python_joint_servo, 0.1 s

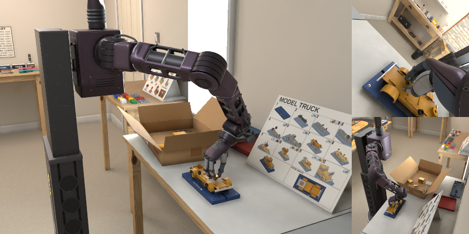R joints 86 54 -132 89 107 -78 -158, 335 -339 62, 0 0 -100, -100 -9 0, 10, tips 13 26 104, 20 48 105, 4 49 106, -9 36 47, -18 35 43. Torso joints 747. Base. Camera -217 -1262 575, 39 88 -28, 91 -41 -1
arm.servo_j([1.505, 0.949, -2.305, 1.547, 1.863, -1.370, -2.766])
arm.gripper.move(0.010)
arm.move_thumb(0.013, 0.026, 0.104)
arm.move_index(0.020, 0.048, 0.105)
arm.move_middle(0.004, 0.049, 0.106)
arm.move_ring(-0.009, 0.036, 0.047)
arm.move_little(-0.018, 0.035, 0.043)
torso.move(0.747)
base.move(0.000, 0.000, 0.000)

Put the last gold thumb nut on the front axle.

arm.servo_j([1.498, 0.947, -2.305, 1.542, 1.862, -1.366, -2.769])
arm.gripper.move(0.000)
arm.move_thumb(0.014, 0.038, 0.101)
arm.move_index(0.019, 0.043, 0.103)
arm.move_middle(0.005, 0.043, 0.103)
